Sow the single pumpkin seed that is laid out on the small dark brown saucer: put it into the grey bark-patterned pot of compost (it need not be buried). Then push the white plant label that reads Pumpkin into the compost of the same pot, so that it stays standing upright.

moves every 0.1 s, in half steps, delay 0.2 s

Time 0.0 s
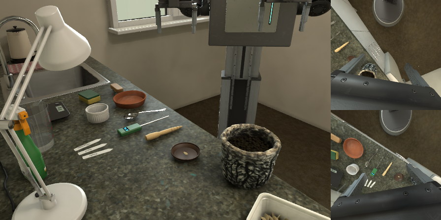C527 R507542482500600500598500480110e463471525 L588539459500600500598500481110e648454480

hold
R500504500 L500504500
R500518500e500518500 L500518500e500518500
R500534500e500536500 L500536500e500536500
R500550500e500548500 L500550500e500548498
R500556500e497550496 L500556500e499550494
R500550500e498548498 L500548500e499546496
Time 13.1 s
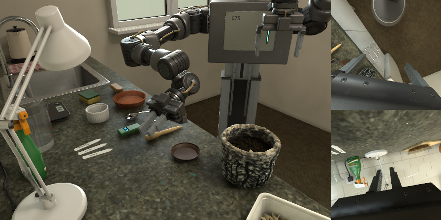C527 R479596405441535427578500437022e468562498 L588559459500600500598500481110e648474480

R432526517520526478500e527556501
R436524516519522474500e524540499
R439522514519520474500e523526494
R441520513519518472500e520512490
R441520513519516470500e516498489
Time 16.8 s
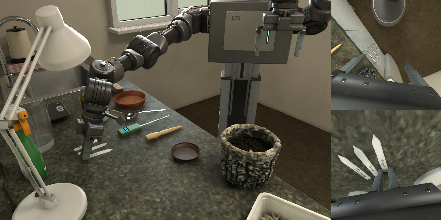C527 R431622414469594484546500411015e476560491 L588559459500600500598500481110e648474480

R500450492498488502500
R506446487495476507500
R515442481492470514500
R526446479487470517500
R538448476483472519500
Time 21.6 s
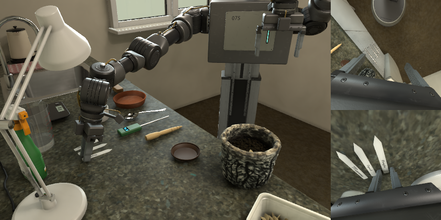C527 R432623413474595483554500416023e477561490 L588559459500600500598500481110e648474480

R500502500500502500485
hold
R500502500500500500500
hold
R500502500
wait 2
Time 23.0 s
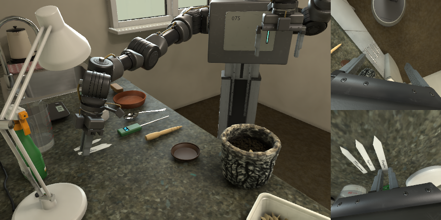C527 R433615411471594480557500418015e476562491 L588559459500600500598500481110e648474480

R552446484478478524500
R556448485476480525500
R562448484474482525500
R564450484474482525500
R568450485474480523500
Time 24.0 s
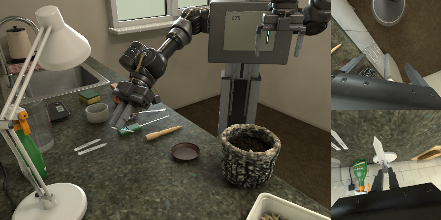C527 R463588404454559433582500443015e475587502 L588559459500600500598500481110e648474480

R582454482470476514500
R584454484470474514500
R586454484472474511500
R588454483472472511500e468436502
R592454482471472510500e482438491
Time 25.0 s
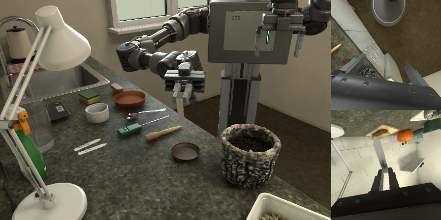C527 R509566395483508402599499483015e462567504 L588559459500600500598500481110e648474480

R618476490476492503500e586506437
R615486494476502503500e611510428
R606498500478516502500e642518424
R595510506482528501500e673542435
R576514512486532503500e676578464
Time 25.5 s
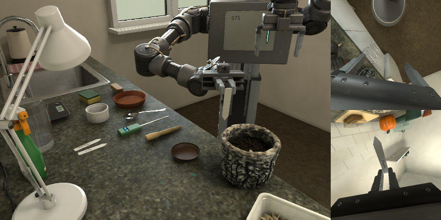C527 R538560393492485401600500492015e480567490 L588559459500600500598500481110e648474480

R556516516488534502500e670624506
R529518515492532501500e646620529
R513520514494528499500e616586533
R506512509496516501500e567542520
Re528518509
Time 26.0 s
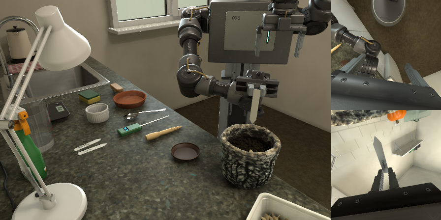C527 R553563395468475409594500467015e520588485 L588559459500600500598500481110e648474480

R498502498500502500500
hold
hold
R500526502e507524515
R501554504e516548532
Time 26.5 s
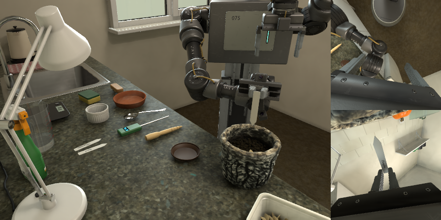C527 R554564396463474411592500462015e529594487 L588559459500600500598500481110e648474480

R501570504e524560542
R501568504e525556544
R503562504e524546538
R503552504e520536533
R501538504e517526525
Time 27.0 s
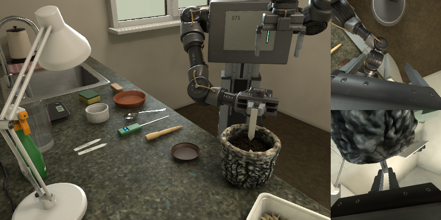C527 R554578397463474411592500462015e533604495 L588559459500600500598500481110e648474480

R500528502e512518518
R500514502
R500506500
hold
hold
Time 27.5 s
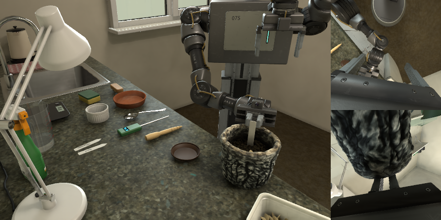C527 R554586397463474411592500462015e537610501 L588559459500600500598500481110e648474480

hold
hold
R500500502500500500515
hold
R500500500
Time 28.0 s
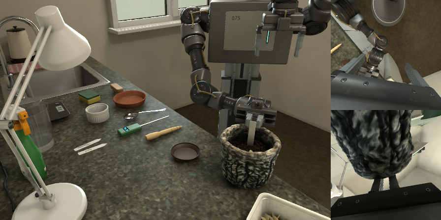C527 R554586397463474411592500462015e537610501 L588559459500600500598500481110e648474480

hold
hold
hold
R503494507500500500540
R508486521e509514515
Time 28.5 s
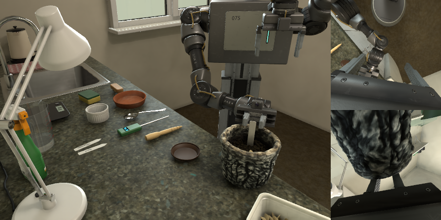C527 R554586397463474411592500462030e537610501 L588559459500600500598500481110e648474480

R515472534e517520523
R518452541e521520523
R516434542e523510516
R513424536e530504510
R511422528
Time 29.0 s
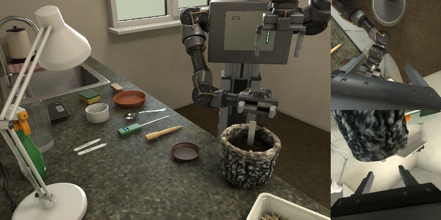C527 R557578404463474411593500462070e539613504 L588559459500600500598500481110e648474480

R508432523
R505450515
R503474506
hold
R500500500
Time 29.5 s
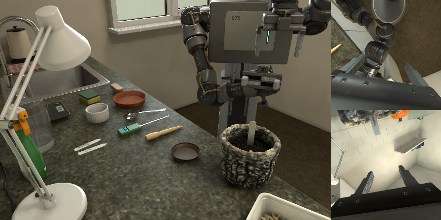C527 R560562410463474411592500462070e545612504 L588559459500600500598500481110e648474480

hold
hold
hold
hold
hold
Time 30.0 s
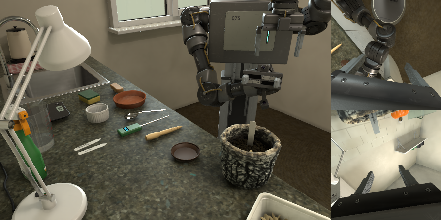C527 R560562410463474411592500462070e545612504 L588559459500600500598500481110e648474480

hold
hold
hold
hold
hold
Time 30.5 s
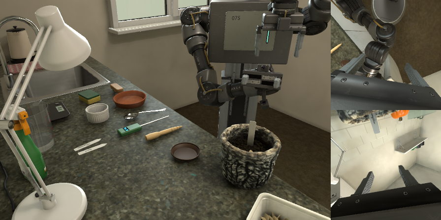C527 R560562410463474411592500462070e545612504 L588559459500600500598500481110e648474480

done
